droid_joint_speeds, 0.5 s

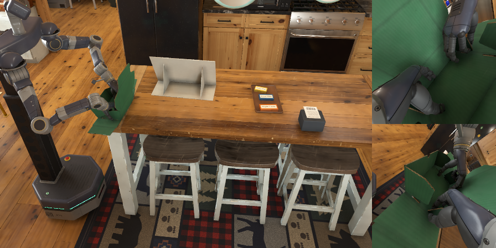R joints 40 47 -66 82 73 -76 -67, 510 -100 19, 18 3 -98, 1 100 3, 20, tips 17 40 124, 19 52 119, 4 98 126, -15 97 122, -27 98 106. L joints 45 69 -107 102 27 -43 55, 519 68 27, 19 -9 -98, -86 46 -21, 73, tips 15 -3 124, 23 -91 126, 6 -91 126, -10 -40 66, -21 -39 60. Torso joints 656. Base. Camera 1146 -1553 1170, -10 78 -62, 99 11 -2

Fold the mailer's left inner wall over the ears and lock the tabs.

[0.00, 0.00, 0.00, 0.00, 0.00, 0.00, 0.00, 0.94, 0.000, 0.000, 0.000, 0.000, 0.000, 0.000, 0.000, 0.000, 0.000, 0.000, 0.000, 0.000, 0.000, 0.000, 0.000, 0.01, 0.36, 0.15, 0.24, 0.45, -0.11, -0.11, 0.23, 0.000, 0.000, 0.000, 0.000, 0.000, 0.000, 0.001, 0.004, 0.000, 0.000, 0.000, 0.000, 0.000, 0.000, 0.000, 0.000, 0.000, 0.000, 0.000]
